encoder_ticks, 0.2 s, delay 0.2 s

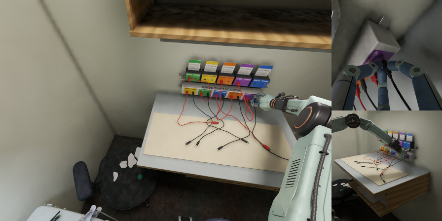R joints 29 65 58 -105 -36 -100, 749 -266 907, 74 21 -64, -63 -14 -77, 10, tips 0 -17 147, 12 2 144, -7 -6 141. Torso joints 306. Base. Head 8 50. Camera 45 221 1554, 64 9 -76, 14 -99 0
2374,2783,2712,856,1642,911,10,0,-17,147,12,2,144,-7,-6,141,306,0,0,2048,2140,2616

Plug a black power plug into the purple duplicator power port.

2371,2795,2687,839,1642,934,11,0,-17,147,-8,-7,131,12,-5,131,306,0,0,2048,2140,2616
